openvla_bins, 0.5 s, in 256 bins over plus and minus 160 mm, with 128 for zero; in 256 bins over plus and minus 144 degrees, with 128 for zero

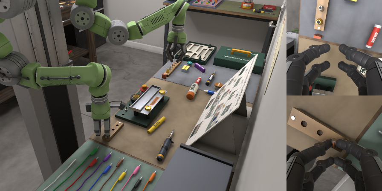R -155 141 974, -1 83 56, 7 56 -83, 5, tips 18 -11 147, 18 11 147, -18 6 147, -18 -7 146. L 166 -192 1289, -1 83 56, 96 16 -23, 14, tips 18 15 147, 18 -15 147, -18 -15 147, -18 15 147. Base. Camera 1551, 1 -83 -56

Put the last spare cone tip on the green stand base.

139 95 139 128 128 128 0 128 128 128 128 128 128 128 128 128 128 128 128 128 128 128 128 128 128 30 128 128 128 128 128 128 128 128 128 128 128 128 128 128 128
